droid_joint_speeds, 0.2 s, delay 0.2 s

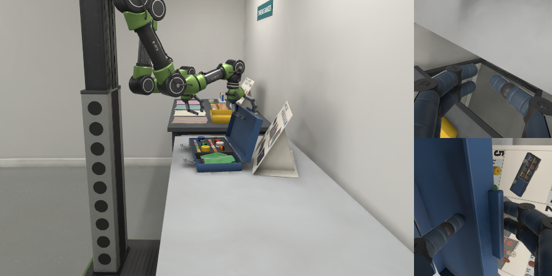R joints -34 20 87 2 -111 27, 573 70 1036, 58 8 -81, 80 11 59, 44, tips 0 -31 146, 12 30 147, -12 30 147. L joints 51 -16 120 0 -111 -38, 320 433 982, 56 7 -83, -80 -24 -56, 15, tips 0 17 146, 12 -15 147, -12 -16 147. Torso joints 789. Base. Camera 383 -1708 1351, -1 97 -24, 100 1 1

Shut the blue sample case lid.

[-0.06, -0.20, 0.31, -0.01, -0.01, 0.06, 0.76, 0.000, 0.005, -0.003, 0.000, -0.006, -0.003, 0.000, -0.003, -0.005, 0.00, 0.00, 0.00, 0.00, 0.00, 0.00, 0.88, 0.000, 0.000, 0.000, 0.000, 0.000, 0.000, 0.000, 0.000, 0.000, 0.000, 0.000, 0.000, 0.00]
